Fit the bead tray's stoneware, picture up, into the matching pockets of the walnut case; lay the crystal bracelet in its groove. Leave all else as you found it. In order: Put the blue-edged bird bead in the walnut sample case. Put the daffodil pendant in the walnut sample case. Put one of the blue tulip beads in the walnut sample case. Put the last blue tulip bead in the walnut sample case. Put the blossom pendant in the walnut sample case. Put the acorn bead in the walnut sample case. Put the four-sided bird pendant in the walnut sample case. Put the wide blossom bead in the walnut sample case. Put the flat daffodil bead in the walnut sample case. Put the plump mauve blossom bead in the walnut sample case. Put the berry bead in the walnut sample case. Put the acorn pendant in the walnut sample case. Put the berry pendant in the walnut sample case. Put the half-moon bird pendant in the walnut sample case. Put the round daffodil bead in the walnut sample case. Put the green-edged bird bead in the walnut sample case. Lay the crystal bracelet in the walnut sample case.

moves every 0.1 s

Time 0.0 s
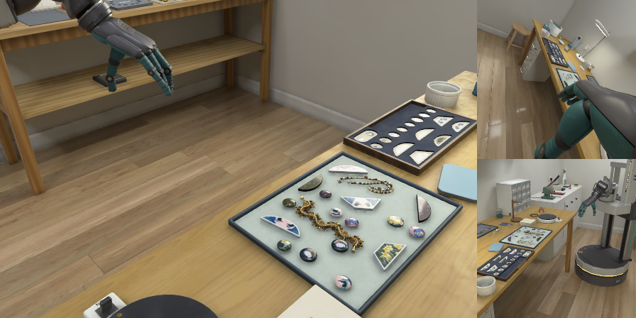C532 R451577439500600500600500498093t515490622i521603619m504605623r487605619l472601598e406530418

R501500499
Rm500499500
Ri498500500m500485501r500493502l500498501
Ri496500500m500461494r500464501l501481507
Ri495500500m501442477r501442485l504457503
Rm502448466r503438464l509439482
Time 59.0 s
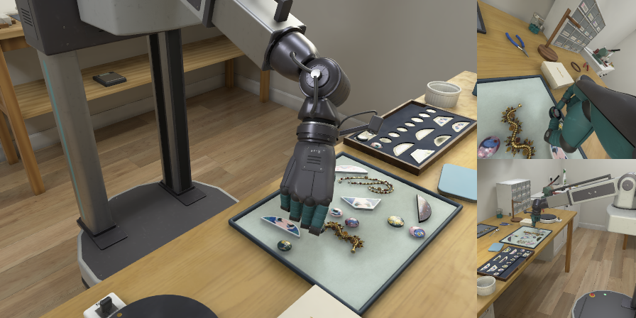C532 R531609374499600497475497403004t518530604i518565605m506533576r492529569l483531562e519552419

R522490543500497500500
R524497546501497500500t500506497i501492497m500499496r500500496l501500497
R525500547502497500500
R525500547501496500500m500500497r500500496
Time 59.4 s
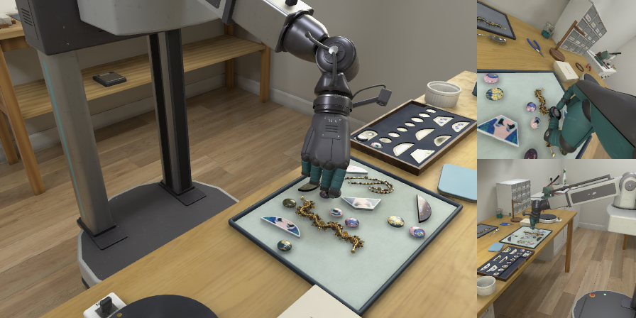C532 R541607394499600497479497402003t518530604i518565606m507532572r492529566l483531558e525549436

R525500547501496500500
R525501547501497500500
R524502547502497500500
R524501547502496499500
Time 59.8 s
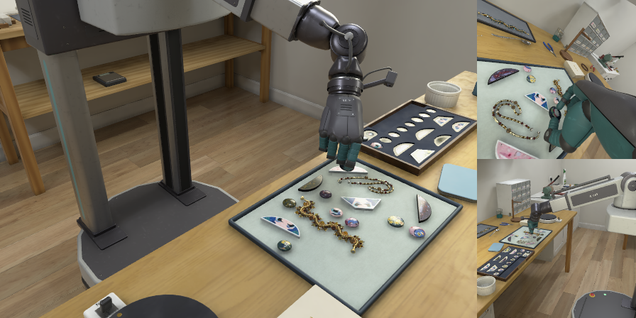C532 R552607414499600498484498401004t518530604i518565606m507532570r492529565l483531557e532549454

R525501547502496499500
R525501548501497500500
R525501547501497500500
R525501547502496500500
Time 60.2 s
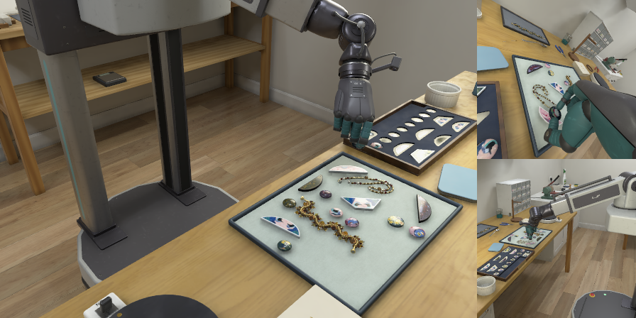C532 R562607435500600498489498401004t518530604i518565606m507532570r492529565l483531557e539549471

R525501547502496500500
R525500547502497500500
R525501547502497500500
R524505546501497500500
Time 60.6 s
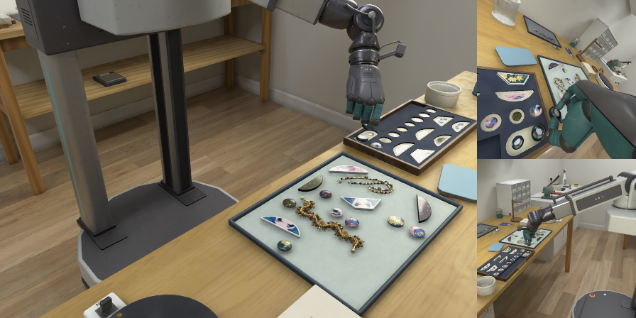C532 R573607456499600499494499400004t518530604i518565606m507532570r492529565l483531557e547548487

R522511542501497500500
R516518529502497499500
R509523515
R504517506501499500500
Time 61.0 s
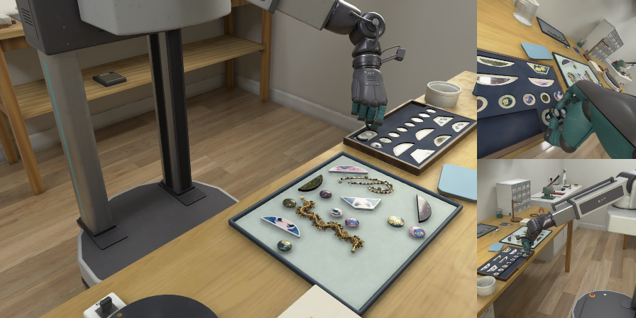C532 R579615467500600500497500400004t518530604i518565606m507532570r492529565l483531557e553554498

R501509501
R500503499
hold
hold
R500501498
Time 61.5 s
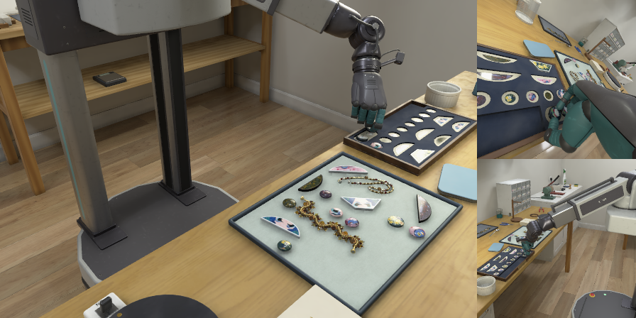C532 R579616467500600500497500400004t518530604i518565606m507532570r492529565l483531557e553556498

R499504498
R499505498
R500506499
R500505499
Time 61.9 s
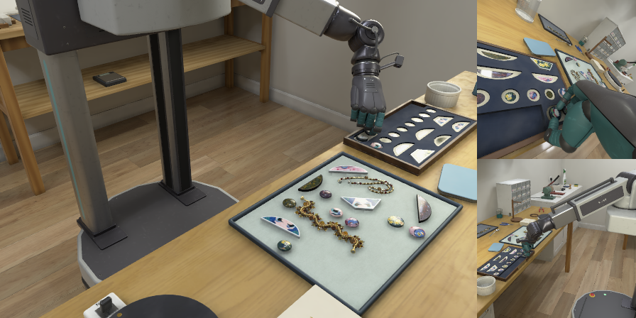C532 R579618467500600500497500400004t518530604i518565606m507532570r492529565l483531557e553558498

R500503499
R500500499
hold
hold
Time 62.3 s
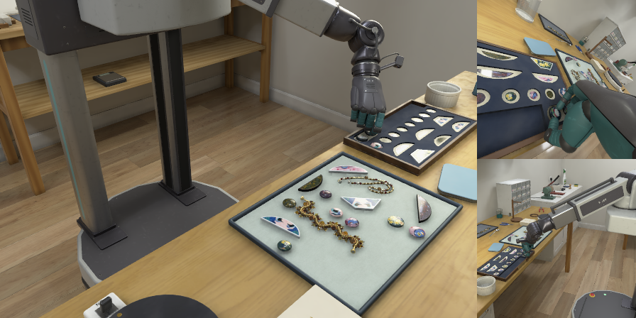C532 R579618467500600500497500400004t518530604i518565606m507532570r492529565l483531557e553558498

hold
Rt499506497i502492495m500500499l500500499
hold
Rt499504498i501494497l501500500
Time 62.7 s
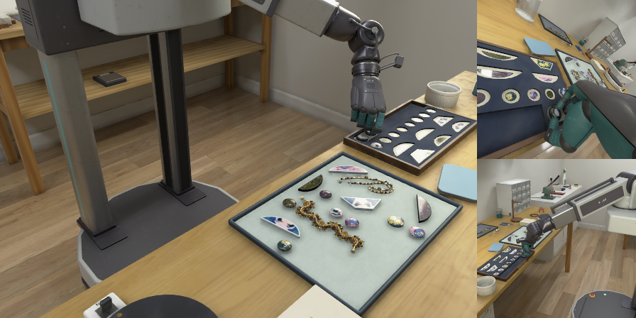C532 R579618467500600500497500400004t518530604i518565605m507533570r492529564l483531556e553558498

Rt500501500i500498500m500500501r500500501l500500501
Rt501500500i499500500m500500501r500500501
Rt501499500i500501500l500500501
Rt501498500
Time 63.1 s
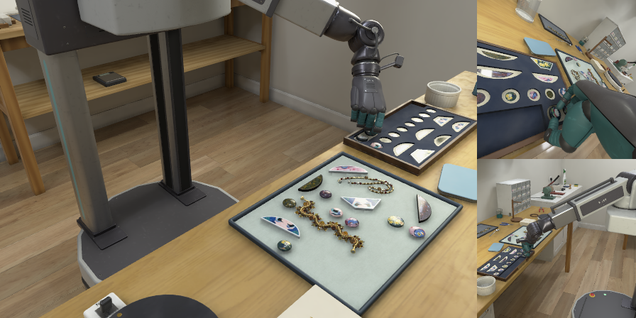C532 R579618467500600500497500400004t518529604i518566606m507532570r492529565l483531557e553558498

Rt500498500i500502500
Rt499497500i499503501
Rt499496500
hold
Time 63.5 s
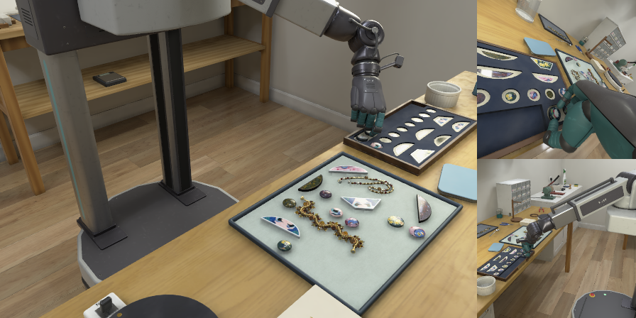C532 R579618467500600500497500400009t518526604i517568606m507532571r492529565l483531557e553558498

hold
hold
R500499499t500498501
R499491498
R497482495t500499501
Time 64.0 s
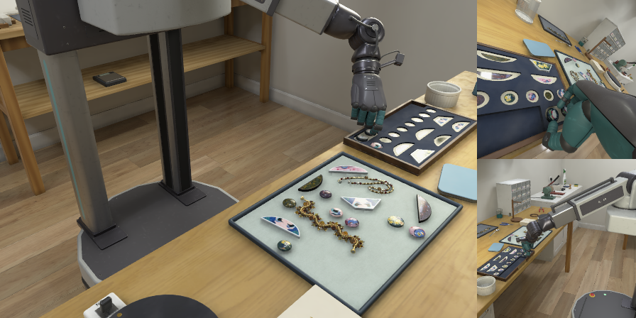C532 R578616467500600500497500400012t518524604i517569606m507532571r492529565l483531557e553557498

R491480483t500501500i500501499m500501506r500500503l500500502
R484483469499501500500t500502500m499502509r499501506l500500508
R479490460m499502509l500500506
R477496457499501500500m499503508l500501509
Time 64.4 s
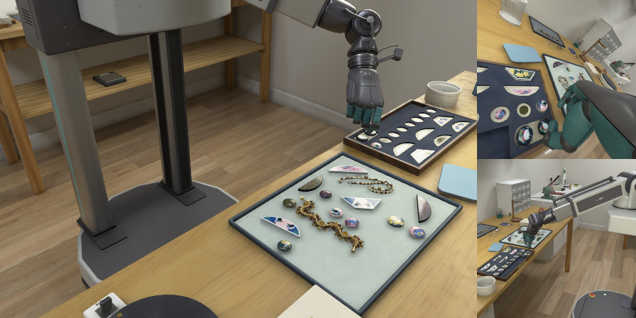C532 R571610454500600500497500400011t518525604i517570606m506534579r492530571l482530563e547551489

R476499456499501500500m500502507r500501503
R476501455498502500500i500499500r500501503l500501505
R477504456m500501504r500501503l500502504
R479509460498501500500r499501503l500501502
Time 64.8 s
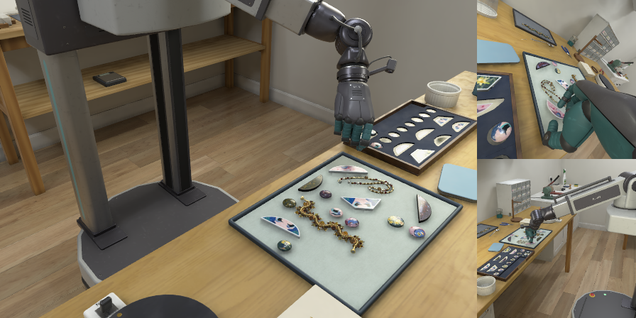C532 R561611435500600498495498400012t518526604i517569606m506536586r492531576l482532569e539551474

R484516472l500501502
R491521484499501500500r500500502
R497516493
R499508497l501500501
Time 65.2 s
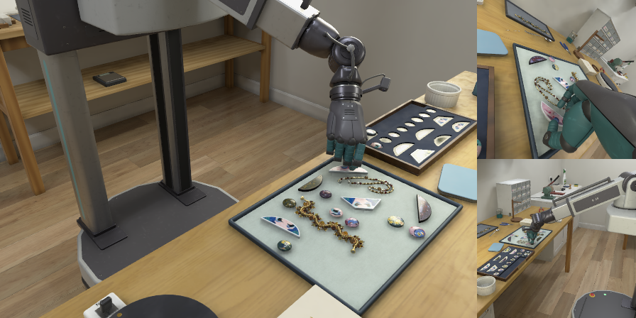C532 R558618429500600497494497400012t518526604i517569606m506536586r491531578l481532570e536557468

R500503499
hold
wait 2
R500501499
R499503497
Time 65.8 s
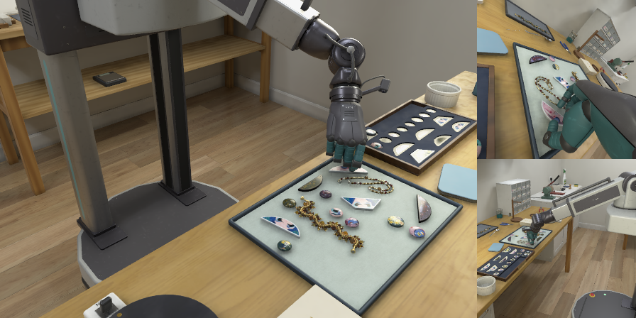C532 R558618429500600497494497400012t518526604i517569606m506536586r492531578l482532570e536558468

R499504497500501500500
R499505498
R500506499
R500506499
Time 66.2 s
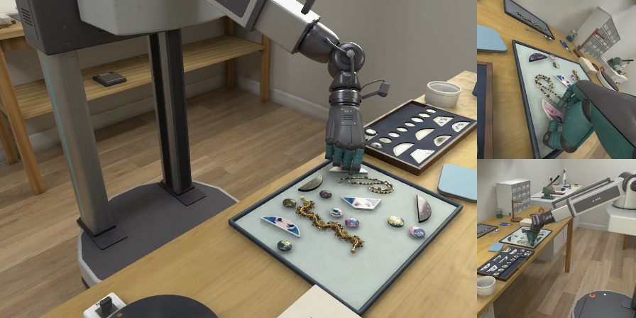C532 R558620429500600497493497400012t518526604i517569606m506536586r492531578l482532570e536560468

R500506499
R500505499
R500500499t500501500
hold
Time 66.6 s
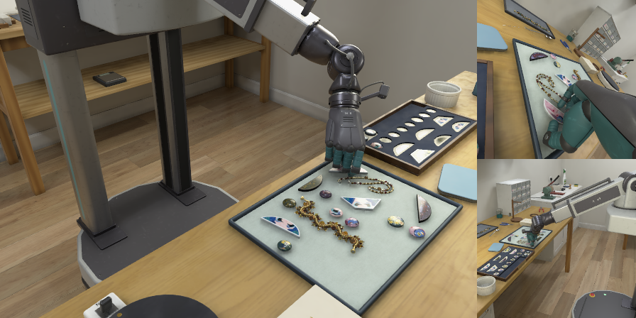C532 R558621429500600497493497400012t518526604i517569605m506536586r492531578l482532570e536561468

hold
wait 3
Rt500503500i501496500
Rt500505500i501495499
Ri501495499
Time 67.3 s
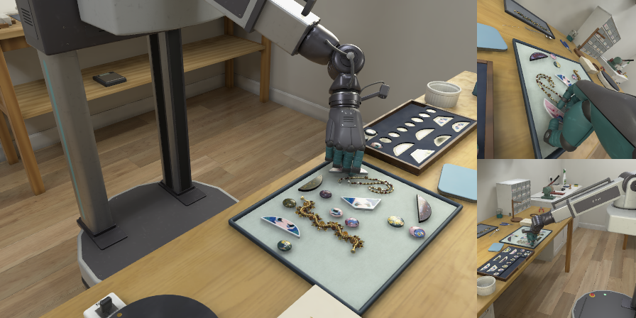C532 R558621429500600497493497400006t518529604i518566605m506536586r492531578l482532570e536561468

Ri501495499
Rt500499499i500498499r500500499
Rt500502498i500496498m500499497r500499496l501500498
Rt501505497i501494497m500498496l502499496
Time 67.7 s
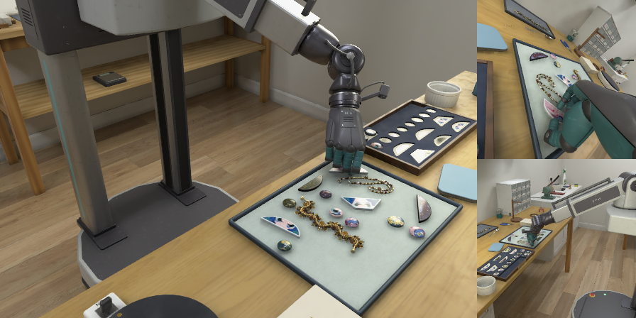C532 R558621429500600497493497400006t518529604i518564605m506536585r492531577l482532569e536561468

Rm500498496r500499496
Rt500507497i501493497m500498496r500499496l502499496
Rm500498496r500499496l501499496
Rm500499496r500499496l501499496
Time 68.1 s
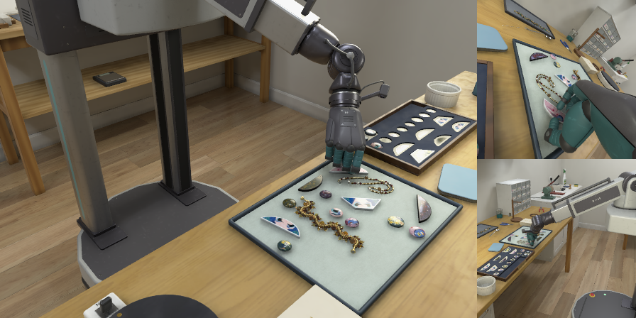C532 R558621429500600497493497400003t518530604i518563604m506533580r492530573l483530564e536560468

Ri501495498m500499496r500499496l501499496
Rm500499496r500499496l501500497
Rm500499496r500499496l501500497
Ri501494498m501499496r500499496
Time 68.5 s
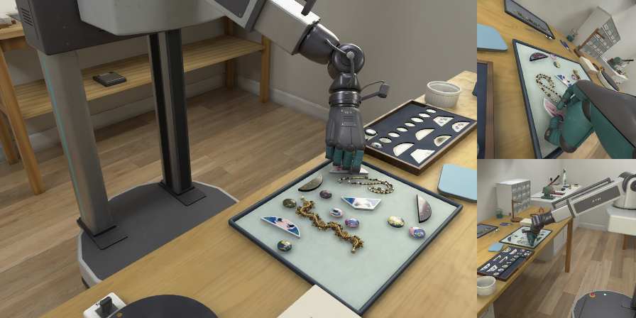C532 R558621429500600497493497400002t518531604i518563604m506532575r492529569l484530560e536560468

Rm501499496r500499496l500501498
R500501499
R500495499m500500497r500500497l500501499
R500486499500499500500
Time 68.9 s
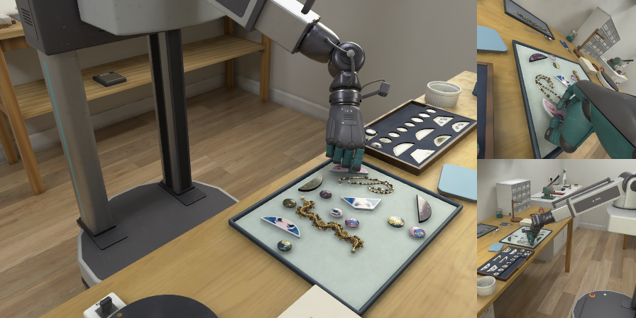C532 R558619429500600497493497400001t518532604i518564605m507532571r492528566l483531557e536560468

R507478504500492500500
R518475511500483500500
R529480517500477500500m500501499r499501498
R536489522500474499500
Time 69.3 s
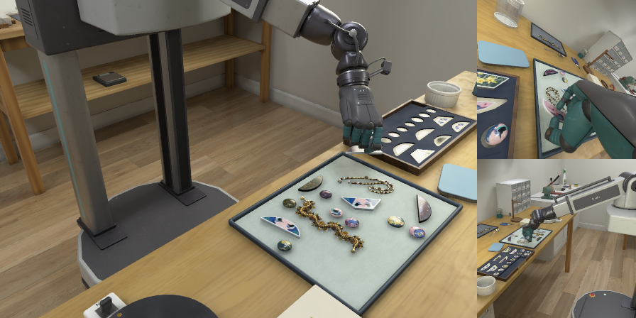C532 R567610434500600496519496402001t518532603i518564605m507532570r492528565l483531557e536552471

R540496524500473499500
R541500525500473500500
R541502525500473499500
R539504524501474499500
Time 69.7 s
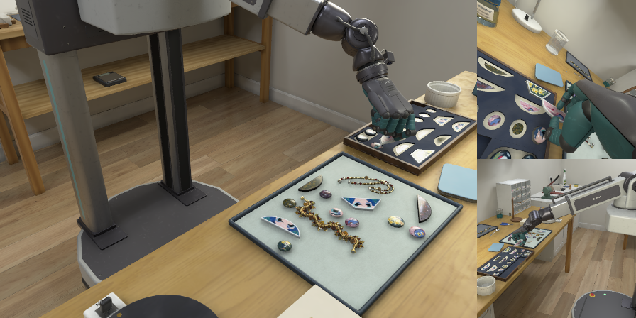C532 R584610445501600496555496417001t518532603i518564605m507533570r492529565l483531557e542551476

R531509519501478499500
R521514512501484499500
R510514506501491499500
R504509502
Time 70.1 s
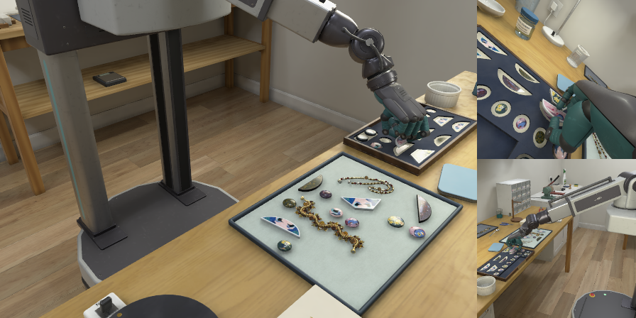C532 R592615450502600497571496429001t518532603i518564605m507533570r492529565l483531557e547556476

R501504499
hold
R499501499
hold
hold
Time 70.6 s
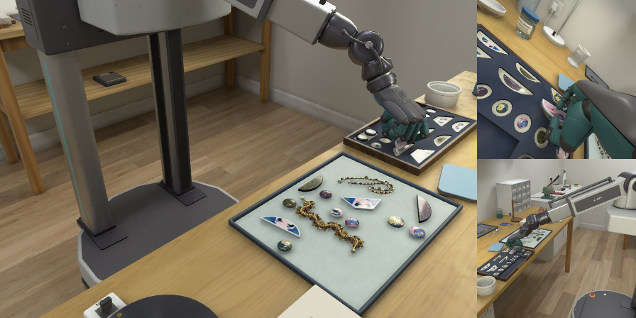C532 R592616450503600498571496429001t518532603i518564605m507533570r492529565l483531557e547557476

hold
R500502499500502500500
R500504498500504500500
R500505498
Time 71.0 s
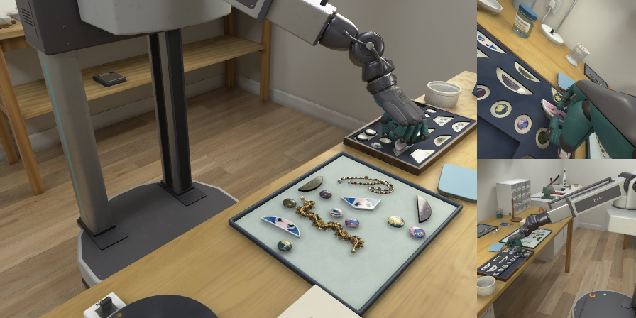C532 R592617450503600497568496427001t518532603i518564605m507533570r492529565l483531557e547557476

R499506499
R499505499
Rt500504498i501492496r500500498
hold
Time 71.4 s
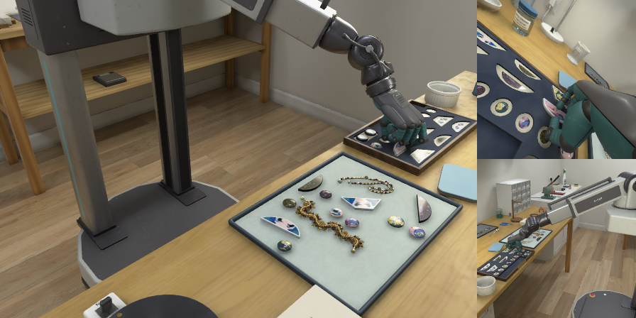C532 R592618450503600497568496427001t518532603i518564605m507533570r492529565l483531557e547559476

hold
Rt501502499i501496498r500500499
Rt500501500i500499500r499500500
Rt500499500i500501500r500500501
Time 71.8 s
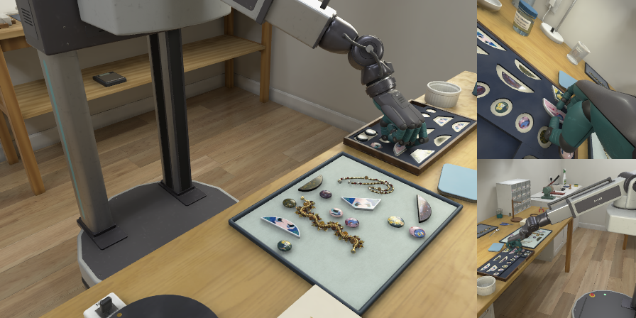C532 R592618450503600497568496427002t518532603i518564605m507533570r492529565l483531557e547559476

Rr499500500
Rt500498500i500502500r500500499
Rt500498500m500500504r500500502l500500502
R501500499m500501508r500501505l499500505
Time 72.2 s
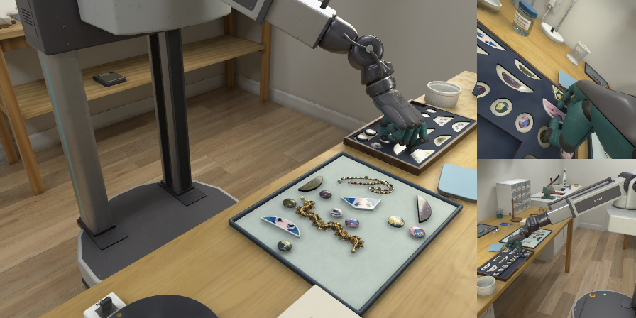C532 R592618450503600497568496427004t518530603i518566605m507533572r492528567l483531558e547559476

R502500497
R503500496m500501505l500501504
Rr500500502
Rr500500501l501500502
Rl500500501
Rl500500501
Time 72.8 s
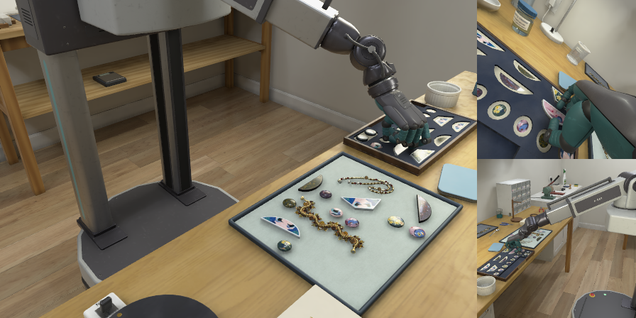C532 R593618449503600497568496427006t518529603i518566605m507534578r492529572l483531563e548559476

R499495498t499497500i499503500l500500501
R499485498t499496500i499504500m499501504r500501503l500500504
R494478495500496500500m499502506l500500505
R484476488500489500500m499502507r500501503l500501506
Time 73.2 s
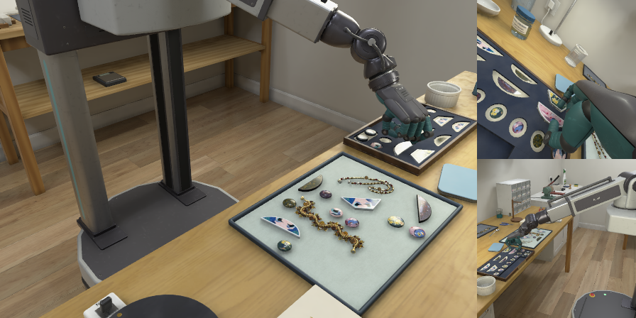C532 R592613449503600497570496429011t517526603i517570605m507534581r492530574l482531566e547554475

R474480481500484500500r500501503l500501503
R467488476500482500500m500501503l500501502
R464495473500481500500l500501502
R463498472500481500500r499500501
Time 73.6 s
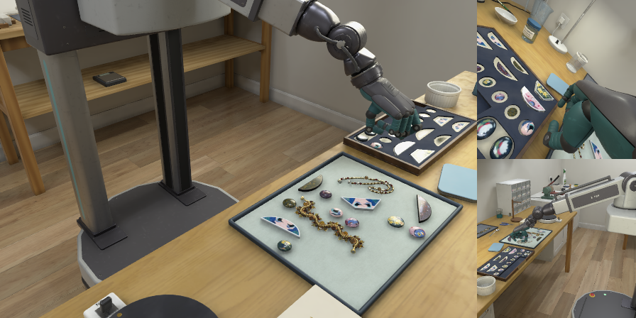C532 R579607439503600498586496449013t517525603i517571606m506536586r492531577l482532569e531549463

R463500472500481500500
R463500473500481500500
R463500473500481500500
R463500473500481501500
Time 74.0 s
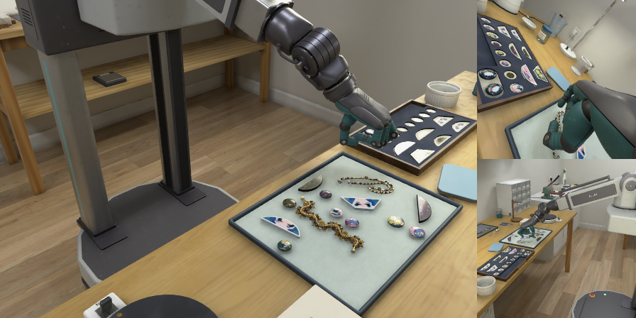C532 R563607428504600499597496474013t517525603i517571606m506536586r491531578l482532570e516549447

R464501473500481501500
R464501473500481501500
R463501473500481501500
R463500473500481501500
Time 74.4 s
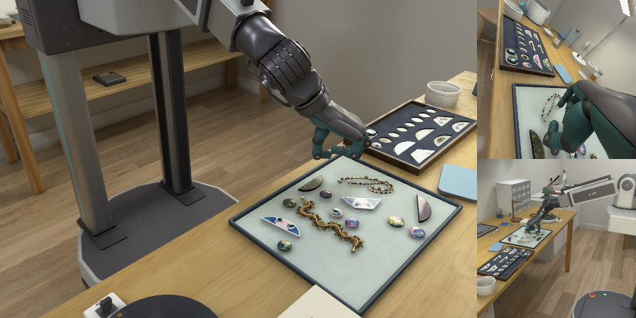C532 R547607417504600500600496502013t517525603i517571606m506536586r491531578l482532570e504549431

R464500473500481501500
R464501472500481501500
R464505473500481501500
R465511475500481501500
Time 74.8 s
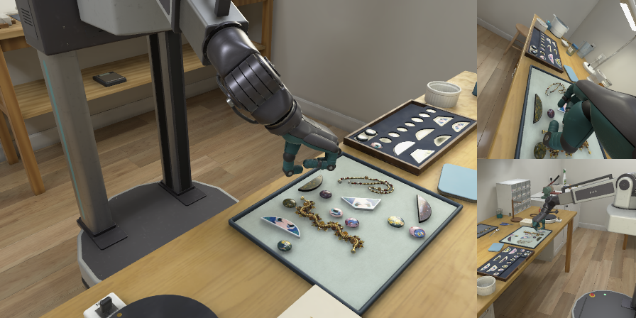C532 R532607406505600500595495530013t517525603i517571606m506536586r491531578l482532570e493550414

R472517479500484502500
R483523487500487502500
R493522494500492502500
R499514498500496501500
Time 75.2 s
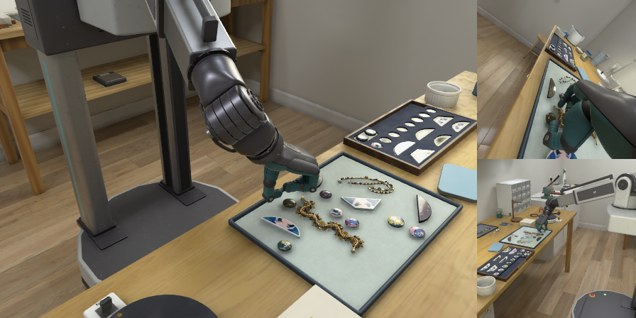C532 R523616400504600501588496547013t517525603i517571606m506536586r491531578l482532570e489557404

R500506499
hold
R500501500
hold
hold
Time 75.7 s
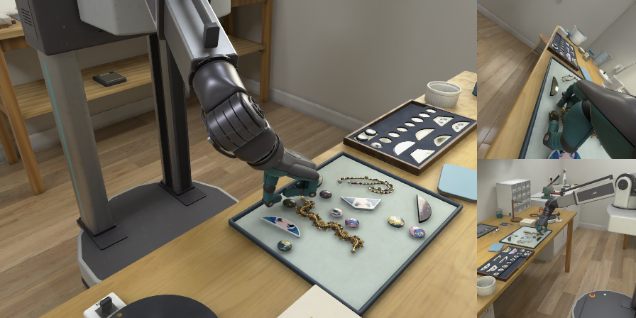C532 R523617400504600501587496548013t517525603i517571606m506536586r491531578l482532570e490559403

hold
R501500499
R502502498
R503503498
R502505498
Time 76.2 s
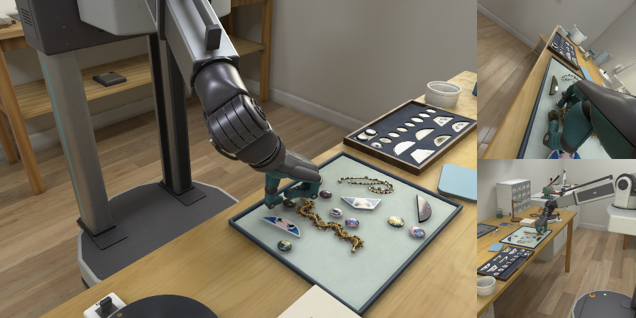C532 R524618400503600501587496548013t517525603i517571606m506536586r491531578l482532570e490559403

R501506499
R500506499
R500505499
R500505499
